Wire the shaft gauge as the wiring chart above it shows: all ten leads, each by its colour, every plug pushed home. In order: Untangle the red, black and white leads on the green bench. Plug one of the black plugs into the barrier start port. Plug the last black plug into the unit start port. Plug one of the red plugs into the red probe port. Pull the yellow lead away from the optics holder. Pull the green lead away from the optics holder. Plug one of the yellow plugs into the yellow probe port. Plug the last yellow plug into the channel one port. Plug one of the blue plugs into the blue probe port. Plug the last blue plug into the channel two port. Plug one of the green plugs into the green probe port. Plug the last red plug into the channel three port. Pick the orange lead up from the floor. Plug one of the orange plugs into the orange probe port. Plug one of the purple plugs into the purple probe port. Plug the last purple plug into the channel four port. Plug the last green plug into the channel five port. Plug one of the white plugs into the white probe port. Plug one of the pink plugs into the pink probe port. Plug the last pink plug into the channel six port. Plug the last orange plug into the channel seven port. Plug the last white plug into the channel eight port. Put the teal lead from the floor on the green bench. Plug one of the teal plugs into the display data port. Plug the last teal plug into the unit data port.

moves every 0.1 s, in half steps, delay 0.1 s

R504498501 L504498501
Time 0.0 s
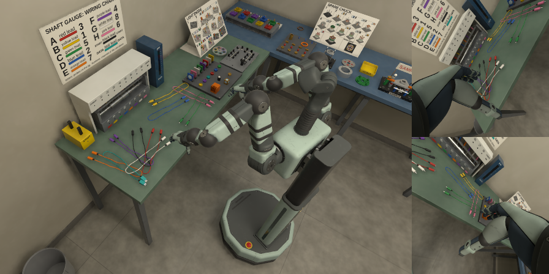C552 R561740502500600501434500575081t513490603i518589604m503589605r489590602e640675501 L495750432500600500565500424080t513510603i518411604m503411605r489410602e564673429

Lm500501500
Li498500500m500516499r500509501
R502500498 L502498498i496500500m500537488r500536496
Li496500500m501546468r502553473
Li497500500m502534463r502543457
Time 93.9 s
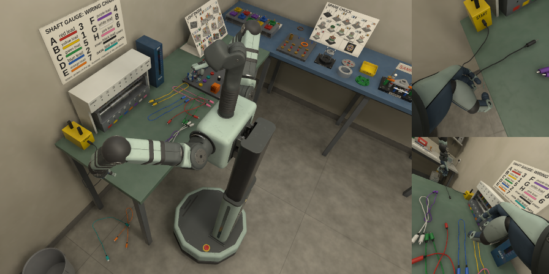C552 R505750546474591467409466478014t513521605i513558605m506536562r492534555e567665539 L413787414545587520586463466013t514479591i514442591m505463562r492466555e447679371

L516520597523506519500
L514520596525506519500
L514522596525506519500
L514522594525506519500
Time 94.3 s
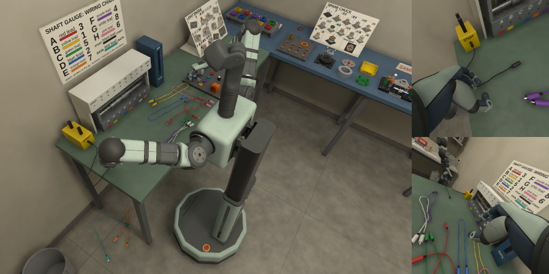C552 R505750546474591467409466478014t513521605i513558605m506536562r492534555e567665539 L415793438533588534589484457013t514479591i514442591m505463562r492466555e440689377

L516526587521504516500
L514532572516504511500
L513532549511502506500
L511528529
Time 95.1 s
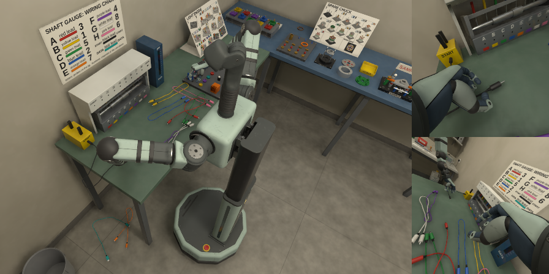C552 R505750546474591467409466478014t513521605i513558605m506536562r492534555e568665539 L419802458525586545588499453013t514479591i514442591m505463562r492466555e435702388

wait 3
L498498498
hold
hold
L502500498
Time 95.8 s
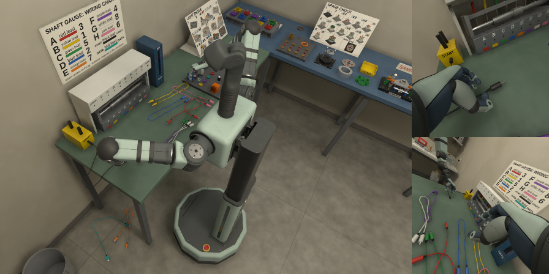C552 R505750547474591467409466478014t513521605i513558605m506536562r492534555e568665539 L418802458525586545588499453013t514479591i514442591m505463562r492466555e435702387

hold
L503504505500500502500
L505512517
L505520527498500502500
L504524529
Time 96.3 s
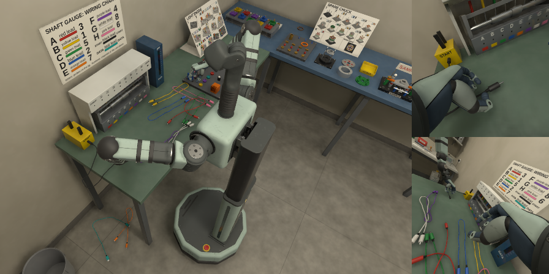C552 R505750546474591467409466478014t513521605i513558605m506536562r492534555e568665539 L419803460524586545588500453013t514479591i514442591m505463562r492466555e434703389

L504526523498500502500
L504526511
L504522503
L504518501
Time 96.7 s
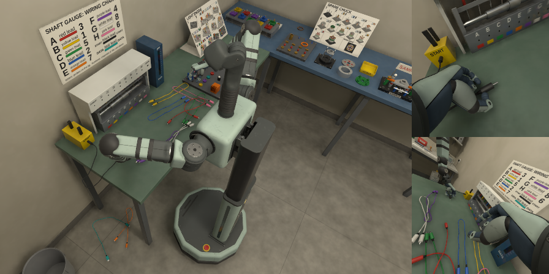C552 R505750547474591467409466478014t513521605i513558605m506536562r492534555e568665539 L419810465524587544588499453013t514479591i514442591m505463562r492466555e433709396

L502510500
hold
hold
hold
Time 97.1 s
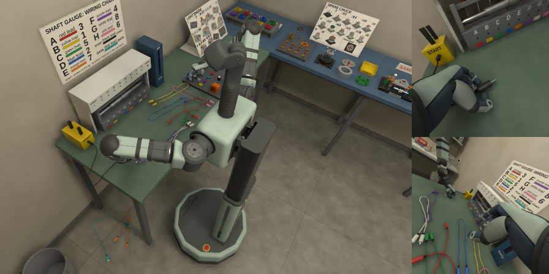C552 R505750546474591467409466478014t513521605i513558605m506536562r492534555e568665539 L419811465524587544588500453013t514479590i514442591m505463562r492466555e433710397

L500498498t500499500i500501500
L500496498t501496500i501504500
hold
Lt500496500i500504500
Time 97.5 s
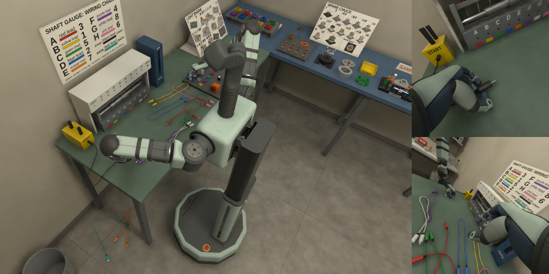C552 R505750547474591467409466478014t513521605i513558605m506536562r492534555e568665539 L419810465524587544588500453009t515476590i515445591m505463562r492466555e433709397

Li500504500
Lt500498500i500504500
L502498498t500498500i500504500
L502496498t500498500i500504500
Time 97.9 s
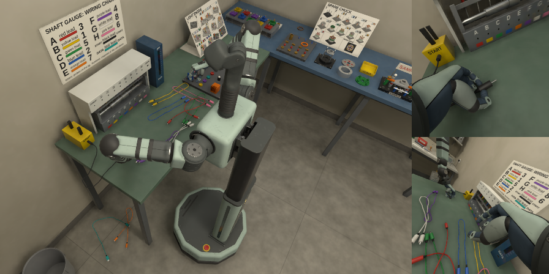C552 R505750547474591467409466478014t513521605i513558605m506536562r492534555e568665539 L419810465524587544588500453005t514474591i515449591m505463562r492466555e433709397

L502486498t500500499i500501499
L500476498t501496497i501505497m500500498r500500498
L500464498t501492495i502508495m500500497
L500458498t501491496r500500497
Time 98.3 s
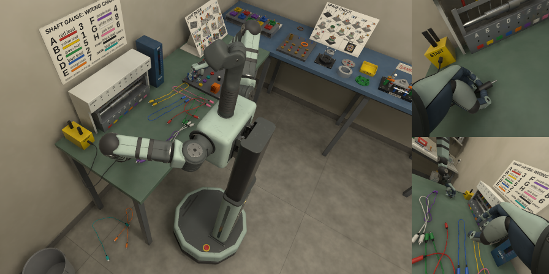C552 R505750547474591467409466478014t513521605i513558605m506536562r492534555e568665539 L419806465524587544588500453003t515473589i516451591m505463560r492466554e434706395

L502470498t501490497i502509496m500500497
L502486498i501509496r500500498
Lm500500497r500500498
Lt501491496r500500498
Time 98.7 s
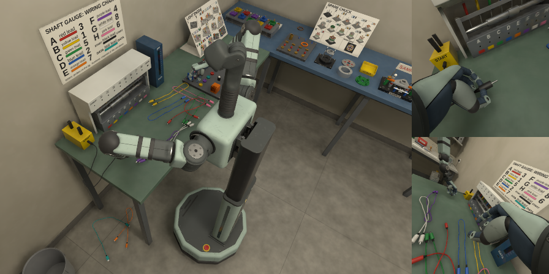C552 R505750547474591467409466478014t513521605i513558605m506536562r492534555e568665539 L420802465524587544588500453002t515472590i516451591m505463558r492466551e434702394

L500500498
Li502510495m500500498r500500498
L501498496495500503500
L499496496488500508500
L499494496479500512500m500499498r500499499
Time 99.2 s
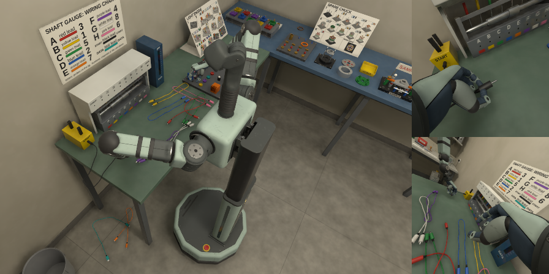C552 R505750546474591467409466478014t513521605i513558605m506536562r492534555e568665539 L419802464522588542588500453002t514472590i516451591m505463555r492466549e435701396

L499494494473500515500
L498490491468500518500
L498490489466500520500
L498492491466500520500r500499499
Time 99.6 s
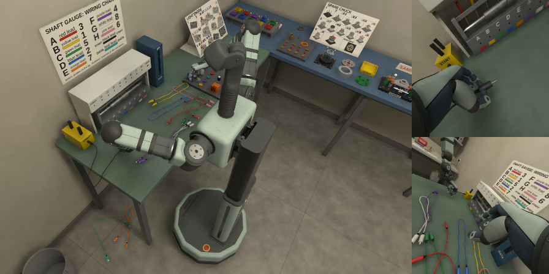C552 R505750547474591467409466478014t513521605i513558605m506536562r492534555e568665539 L418802463514595526588500453002t515472590i516451591m505462553r492465548e436695403

L496494491466500520500
L496494491466500520500
L496492491466500518500
L496494491466500518500
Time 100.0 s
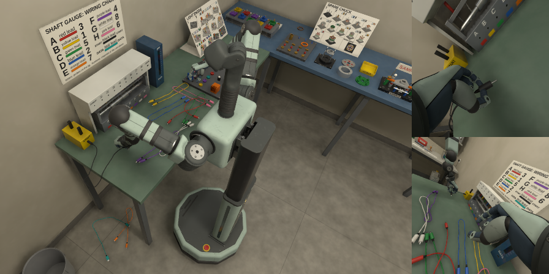C552 R505750547474591467409466478014t513521605i513558605m506536562r492534555e568665539 L417801460499600499588500453002t515472590i516451592m505462553r492464547e443689421

L498494491466500520500e530506565
L498496491468502518500e529512561
L498496491473500515500
L498496491482500511500
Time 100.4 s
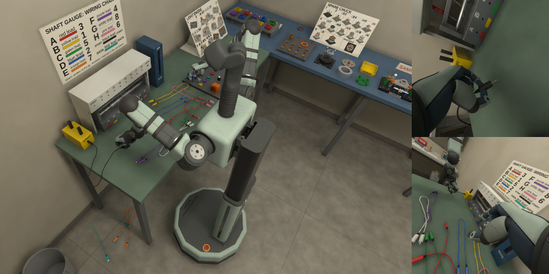C552 R505750547474591467409466478014t513521605i513558605m506536562r492534555e567665539 L416799458487596476588500453002t515472590i516451592m505462553r492464547e449690433

L501498494491500506500
hold
hold
L500498498
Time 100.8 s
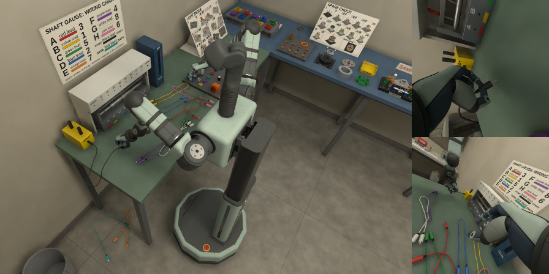C552 R505750547474591467409466478014t513521605i513558605m506536562r492534555e567665539 L416799457484594469588500453002t515472590i516451592m505462553r492464547e451691436

L498494500500496498500t502487494i502513492
L495484505503490494500t502486493
L492472509504482491500t502485492i502515490
L489462514507474487500
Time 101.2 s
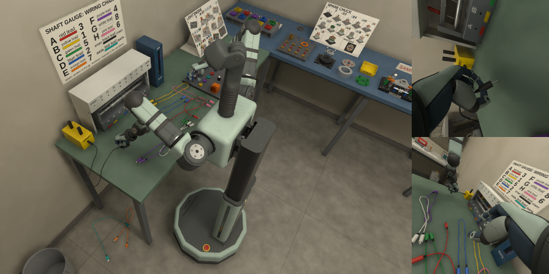C552 R505750547474591467409466478014t513521605i513558605m506536562r492534555e567665539 L415797458488594470591498458002t515472590i517451592m505462553r492464547e451689435

L486452518509468485500
L484448517511466484500
L484448517511464484500
L484450517511464484500
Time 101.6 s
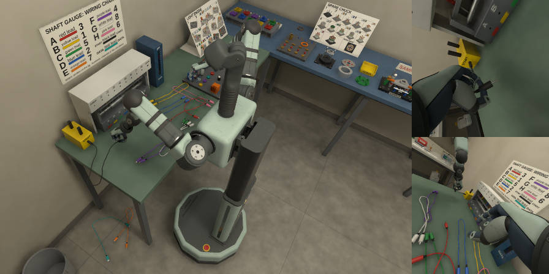C552 R505750547474591467409466478014t513521605i513558605m506536562r492534555e567665539 L413789462502597474597491475002t514472590i516451592m505462553r492464547e451685432

L484450517513464484500
L486448518513466484500
L487448516513466486500
L487450516514466489500
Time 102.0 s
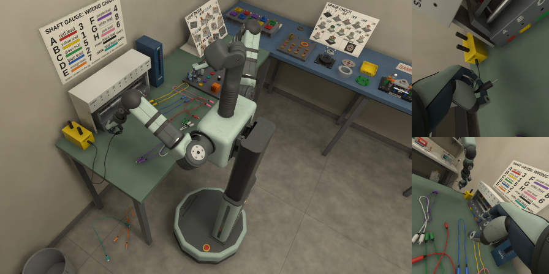C552 R505750547474591467409466478014t513521605i513558605m506536562r492534555e567665539 L410779467518597485598481499002t514472590i516451592m505462553r492464547e451681428

L487450516514464489500
L487450516516464489500
L487452516516464489500
L489458512516466489500
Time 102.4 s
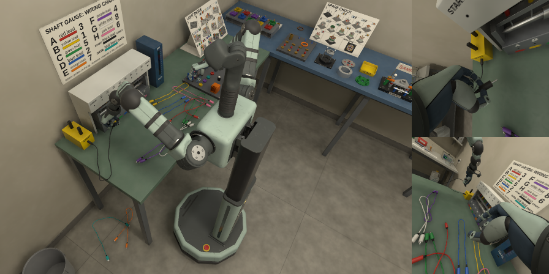C552 R505750547474591467409466478014t513521605i513558605m506536562r492534555e568665539 L407767472529596505593471524002t514472590i516451592m505462553r492464547e451679426

L493468507516466491500t503485492
L495478503518466491500
L496486499518466493500
L498490498520466494500
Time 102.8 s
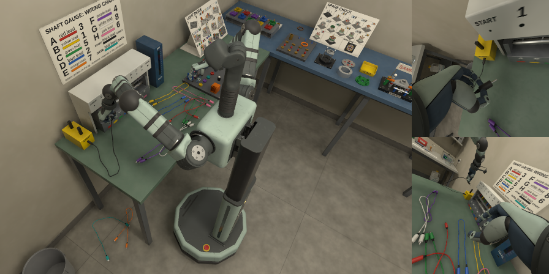C552 R505750547474591467409466478014t513521605i513558605m506536562r492534555e568665539 L406761474532592524582461541002t515472590i516451592m505462553r492464547e449679423

L501492496519464496500
L501492496519464496500
L500492498519466496500
L500492498519466498500
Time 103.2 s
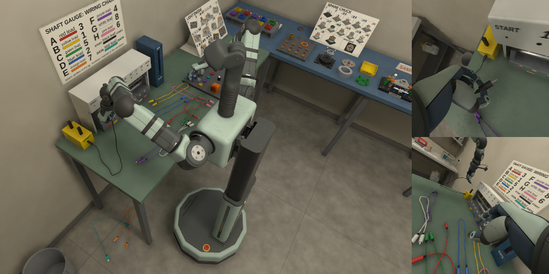C552 R505750547474591467409466478014t513521605i513558605m506536562r492534555e568665539 L405759475527587541570453553002t515472590i516451592m505462553r492464547e447680418

L503492496519466498500
L501490496521466498500
L500490498520464500500
L502492498520464502500
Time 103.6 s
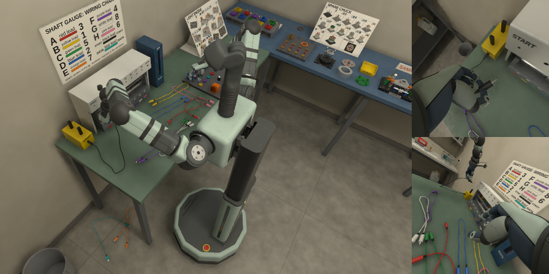C552 R505750547474591467409466478014t513521605i513558605m506536562r492534555e568665540 L405757476515578561553442562002t515472590i516451592m505462553r492464547e443680408

L500492500518468501500
L495492503518470501500
L486494509514476503500
L472498517508484502500
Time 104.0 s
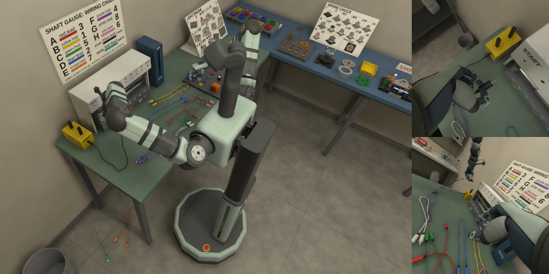C552 R505750547474591467409466478014t513521605i513558605m506536562r492534555e568665540 L403756477498570572538434565002t515472590i516451592m505462553r492464547e442682405

L465498524504492501500t504485492
L467500522
L475498513
L489498504
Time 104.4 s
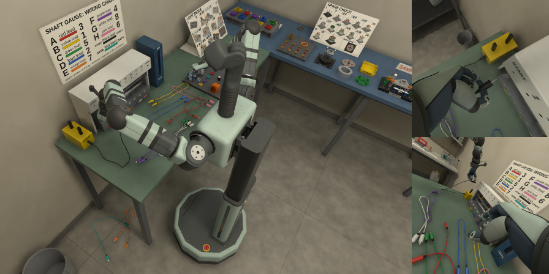C552 R505750547474591467409466478014t513521605i513558605m506536562r492534555e567665540 L396755482494568573535433565002t516472590i516451592m505462553r492464547e442684411

hold
hold
hold
hold
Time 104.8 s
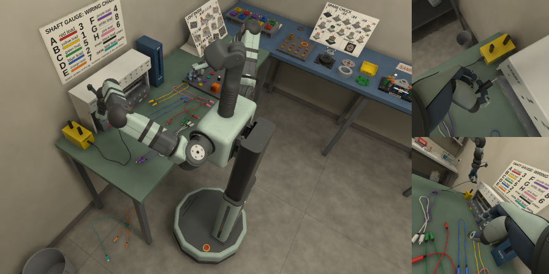C552 R505750547474591467409466478014t513521605i513558605m506536562r492534555e568665539 L395755482494568573536433565002t516472590i516451592m505462553r492464547e442684411

L493500503497506495500
L486502509494512491500
L481502513492516488500
L481500513494514489500
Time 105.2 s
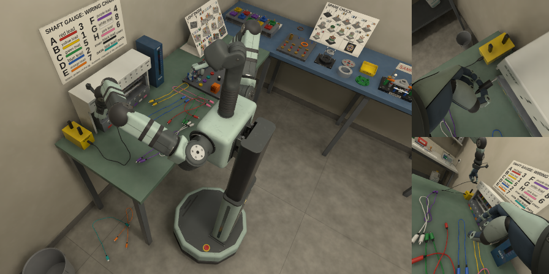C552 R505750547474591467409466478014t513521605i513558605m506536562r492534555e568665539 L394755483499570572536433565002t516472590i516451592m505462553r492464547e443685415

L486498509497510493500
L491498506
L491498502
L492498500
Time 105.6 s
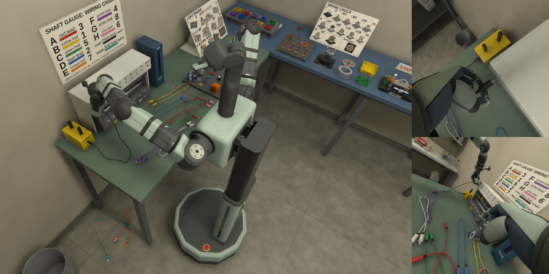C552 R505750547474591467409466478014t513521605i513558605m506536562r492534555e568665539 L390756486508572569538433564002t516472590i516451592m505462553r492464547e444688423

L496498499
hold
hold
hold
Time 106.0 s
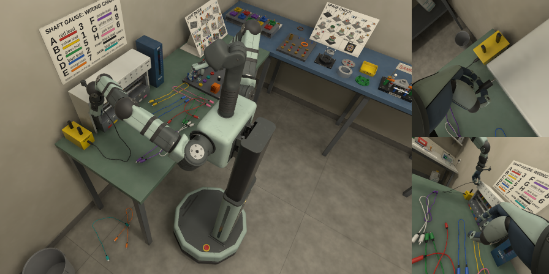C552 R505750547474591467409466478014t513521605i513558605m506536562r492534555e568665539 L390755486508572569538433564002t516472590i516451592m505462553r492464547e445689424

L496500501t503484492i503516489
L489500504t503483491
L486498508
L484498509i504516489
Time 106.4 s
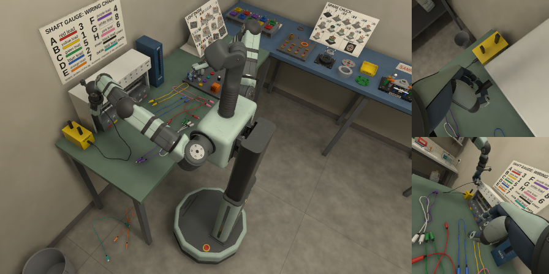C552 R505750547474591467409466478014t513521605i513558605m506536562r492534555e568665540 L388755487508572569538433564002t515472590i515452591m505462553r492464547e445691427

L484498509500498500500
L484498509
L486498508
hold
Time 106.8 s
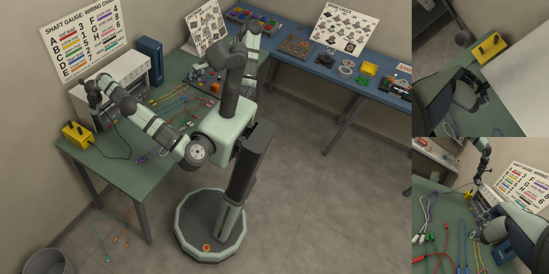C552 R505750546474591467409466478014t513521605i513558605m506536562r492534555e567665540 L387755488508572569537433565002t514471590i515451592m505462553r492464547e447694431

Lt503483491
hold
L496498501
L498500500
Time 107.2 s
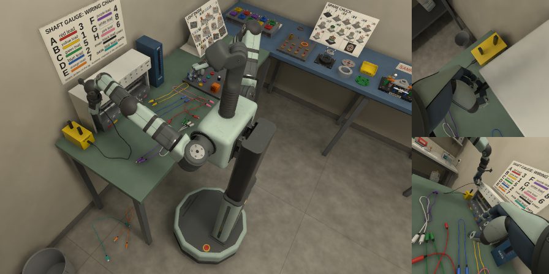C552 R505750546474591467409466478014t513521605i513558605m506536562r492534555e567666540 L387755489508572569537433565002t513471590i515451592m505462553r492464547e447694432

L498500498
L501502496
hold
hold
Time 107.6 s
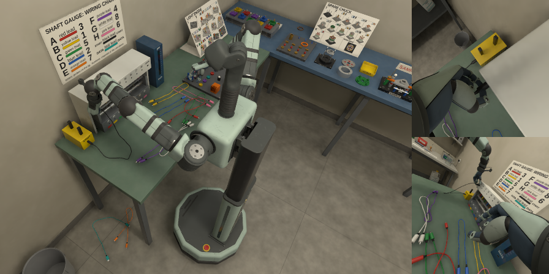C552 R505750547474591467409466478014t513521605i513558605m506536562r492534555e567665540 L387755489508572569537433565002t513471590i515451592m505462553r492464547e446693430

hold
L501500496t502491496i502509495
L503500496t499500500i500501500
Lt500501500i500499500
hold
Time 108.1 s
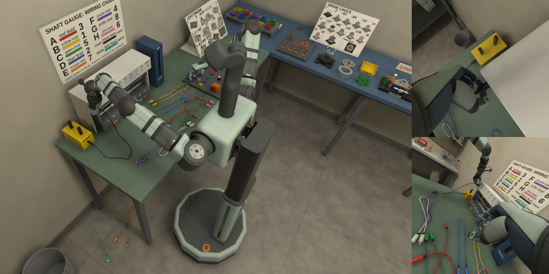C552 R505750547474591467409466478014t513521605i513558605m506536562r492534555e567665540 L387755488508572569537433565004t513473590i515450592m505462553r492464547e446692429

L503500496t501501500i500499500
hold
Lt500505500i499495499
Lt500508500i499491499m500501504r500501504
Lt500506500i499493499m500502506r500502505
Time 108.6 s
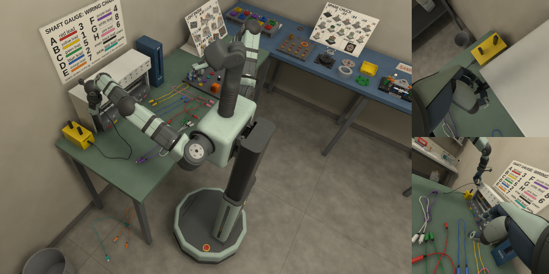C552 R505750547474591467409466478014t513521605i513558605m506536562r492534555e568665539 L387755488508572569537433565009t513476590i515446592m505462553r492464547e446692429

Lt501502500i500497500m500501506r500502506
L505504493502498502500t501499500m500500505r500501505
L510506492505494507500e485500471
L514504489508488514500i500501500m500500502e479494453
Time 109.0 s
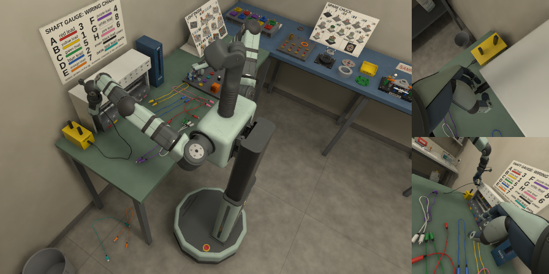C552 R505750547474591467409466478014t513521605i513558605m506536562r492534555e568665539 L387756488507572570537433565014t514480590i514441591m505464560r492467554e446692428

L517504487511486516500
L518502489511486518500m500500501
L516502491511486516500
L513500494508490512500
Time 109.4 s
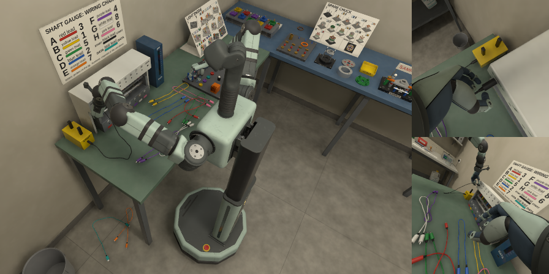C552 R505750546474591467409466478014t513521605i513558605m506536562r492534555e568665539 L390757487491566574539434564013t514479590i514442591m505464562r492466555e441689415

hold
L502500498
hold
hold
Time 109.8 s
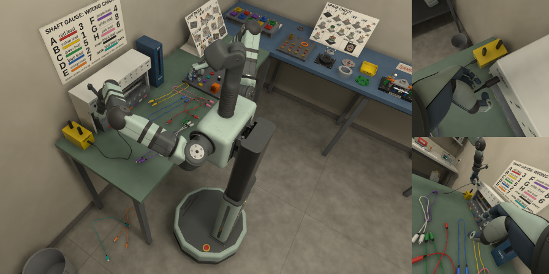C552 R505750547474591467409466478014t513521605i513558605m506536562r492534555e568665539 L391757487486564576539433564013t514479590i514442591m505464562r492466555e441689413

Lt500499500i500501500
Lt500496500i500504500
Li500505500
Lt500496500
Li500505500
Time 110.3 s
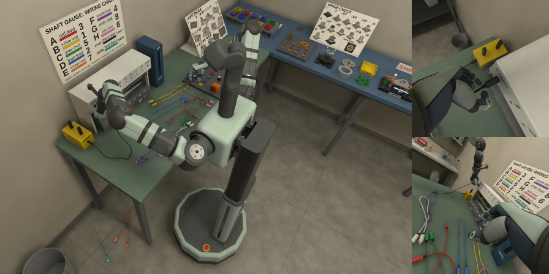C552 R505750547474591467409466478014t513521605i513558605m506536562r492534555e568665539 L391757487486564576539433564007t514475590i515447591m505464562r492466555e441689413

Li500505500
Lt500498500
Lt500498500i500505500
Lt500497500i500505500
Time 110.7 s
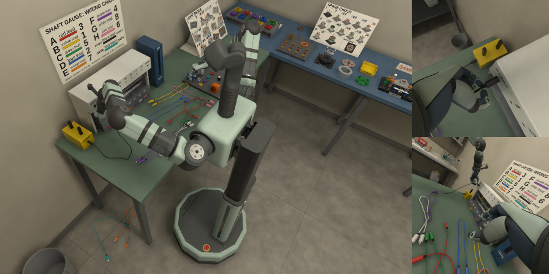C552 R505750547474591467409466478014t513521605i513558605m506536562r492534555e568665539 L391757487486564576539433564002t514473590i515452592m505464562r492466555e441689413

Lt500497500i500505500
Lt500496500i501505499
Lt500496500i501505499
Lt500501500i500501500
Lt501498498i501503498m500500499
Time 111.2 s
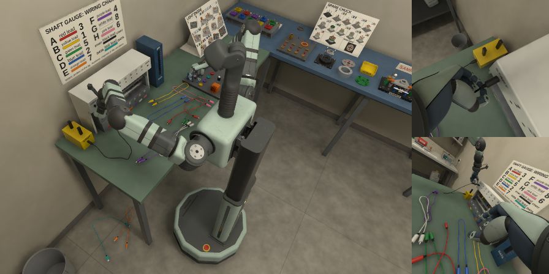C552 R505750547474591467409466478014t513521605i513558605m506536562r492534555e568665539 L391757487486564576539433564000t514470591i516457592m505464562r492466555e441689413

Lt501495498i501505497m500500497r500500498
hold
Lm500500497r500500497
L501496496m500500497
L498494498r500500498
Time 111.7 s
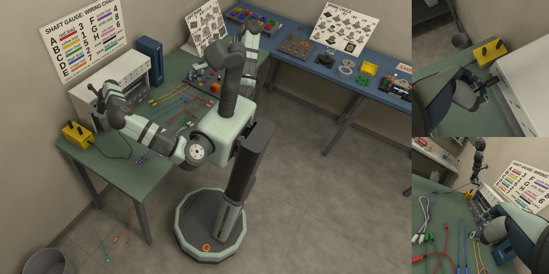C552 R505750547474591467409466478014t513521605i513558605m506536562r492534555e568665539 L391757487486564576539433564000t515469590i517458591m505463559r492466552e441689413

L496492501m500500497r500500498
L493492503t501495498r500500498
L491490506i501505497m500500498r500500498
L488490508t501495498i501506497m500500498r500499498
